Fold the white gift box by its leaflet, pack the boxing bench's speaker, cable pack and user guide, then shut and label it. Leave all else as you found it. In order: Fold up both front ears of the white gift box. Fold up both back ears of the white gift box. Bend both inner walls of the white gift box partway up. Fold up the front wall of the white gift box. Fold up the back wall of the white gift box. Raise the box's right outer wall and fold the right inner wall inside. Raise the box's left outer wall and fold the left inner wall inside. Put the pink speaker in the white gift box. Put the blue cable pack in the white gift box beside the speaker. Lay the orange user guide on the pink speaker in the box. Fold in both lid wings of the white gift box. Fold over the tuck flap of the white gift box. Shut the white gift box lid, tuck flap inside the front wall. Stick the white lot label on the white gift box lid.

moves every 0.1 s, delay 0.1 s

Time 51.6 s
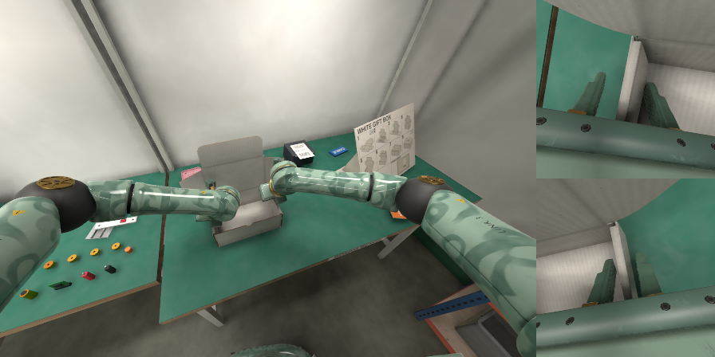C544 R504628359485589544594500533028e576566304 L447637339456583534589534531052e412558293

R500466499 L506479501504500490500
R500462499 L504474501502500494500
R500468500 L502471500
R500484500 L501471500
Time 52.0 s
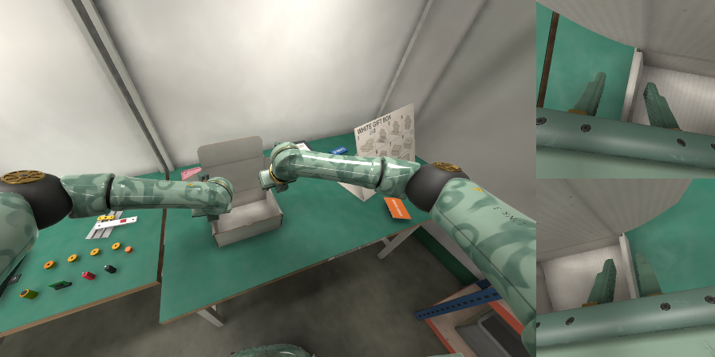C544 R504613359485588544594500533028e578559306 L449625339464586537591524532052e406552292

L490471498500499500540
L471470493499498498540
L453476488499497497540
R500499499 L442487485498497496519
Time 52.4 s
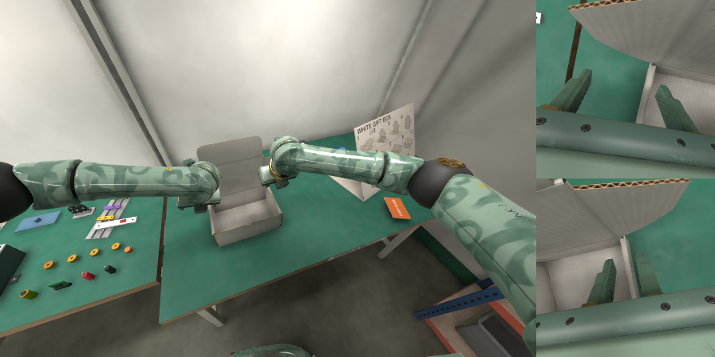C544 R504613359485589544594500533028e578559306 L435615336466587535591522535104e394545286

L437496487498497496500
L434498491498496496500
L437499501498496496500e469496464
L442499517498496496500
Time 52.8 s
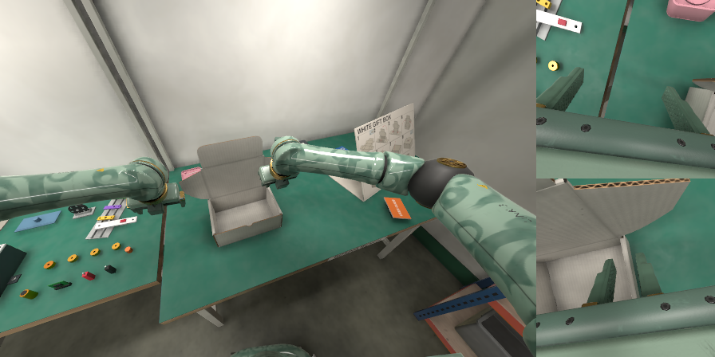C544 R504613359485589544594500533028e578559306 L411614334470590531591518538105e377544269

L449499534498496496500
L455499546498496497500
L458498550499496497500
L457497549499497496500
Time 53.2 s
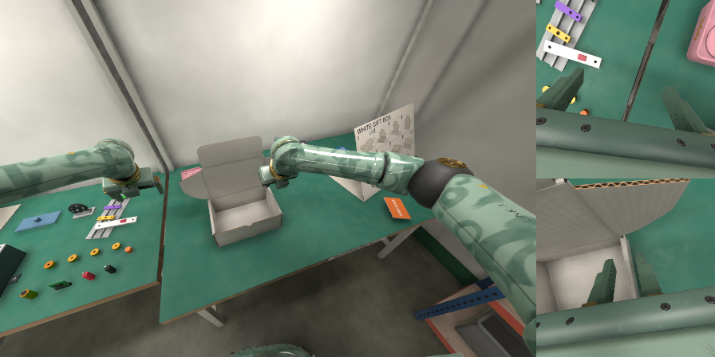C544 R504613359485589544594500533028e578559305 L388613354474593526589513543105e378545271

L465497537499497497500
L484499517500499499500
L497499505501500500500
hold
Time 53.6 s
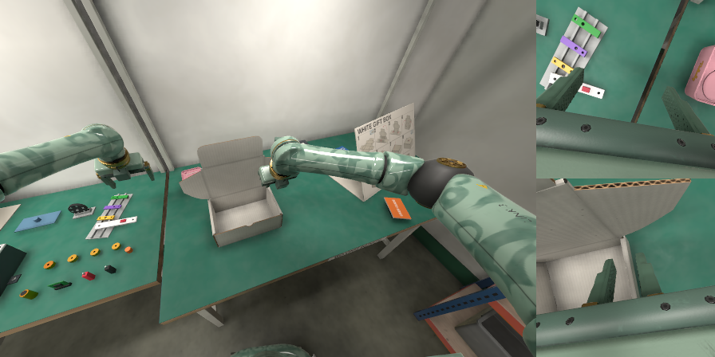C544 R504613359485589544594500533028e578559306 L381613361475594525589511544105e383546277

hold
hold
hold
R501499498 L501499500
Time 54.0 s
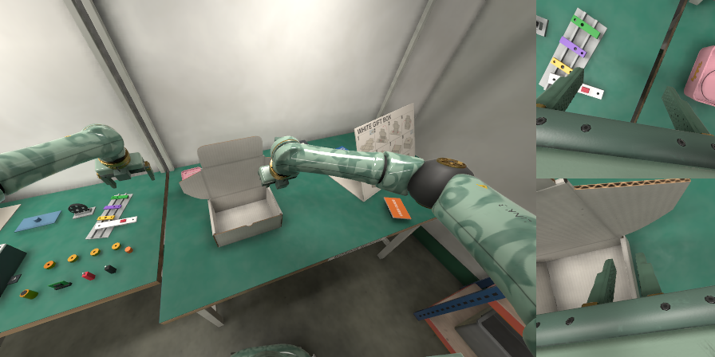C544 R504613359485589544594500533028e578559306 L381613361475594525589511545105e383546276

R501498498
hold
hold
hold
B502499498
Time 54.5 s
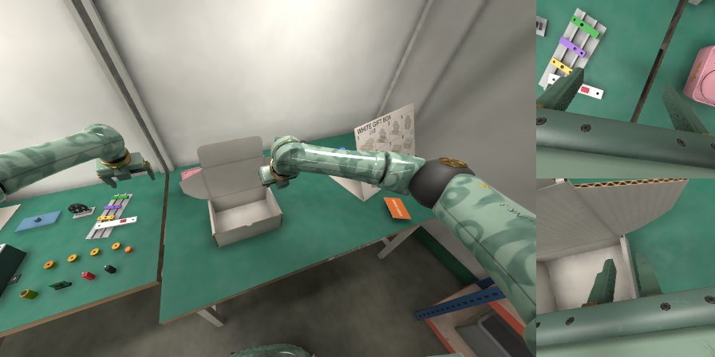C544 R504613358485589544594500533028e578559306 L381613361475593525589511545105e384546277

B505496492
R501500500 B510493484
B514489476
B518486471
